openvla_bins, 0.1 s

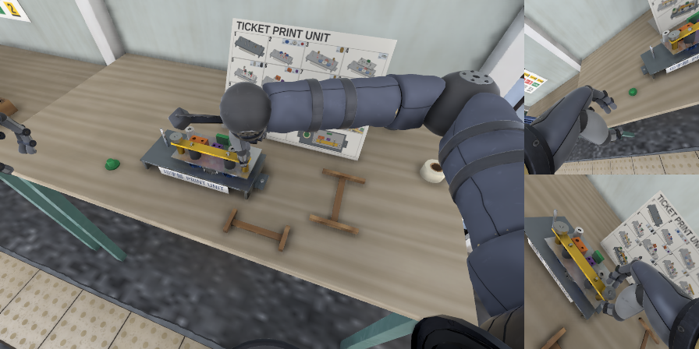R -42 -47 572, 1 64 77, -5 -77 64, 34, tips 15 23 124, 25 72 125, 6 72 125, -10 43 57, -22 41 52. L -478 -32 493, 1 64 77, -11 77 -63, 37, tips 15 -21 124, 24 -73 125, 6 -73 125, -10 -41 66, -21 -39 60. Base. Head -14 50. Camera 1377, -1 -63 -77

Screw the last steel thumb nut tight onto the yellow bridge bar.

128 128 128 128 102 97 98 128 128 128 128 128 128 128 128 128 128 127 131 128 127 130 128 128 128 128 128 128 98 128 128 128 128 128 128 128 128 128 128 128 128 128 128 128 128 128 128 128 128
